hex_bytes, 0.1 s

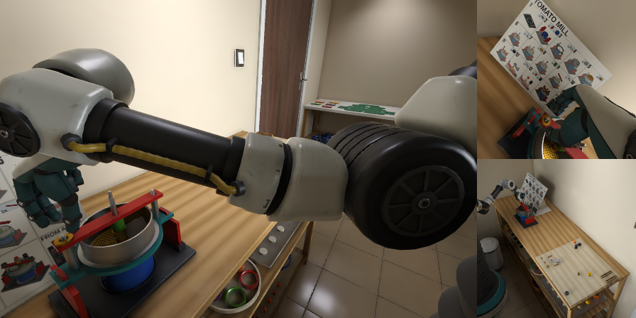R -264 228 271, -1 100 -1, -94 -1 34, 33, tips 15 23 125, 24 71 125, 6 71 125, -10 41 61, -22 39 55. Base. Camera 425, 1 41 91, 100 -2 0

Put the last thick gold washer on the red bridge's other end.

7547E07247F67FF88DA568008008008008158008008118018017F180280B7FF819800800800
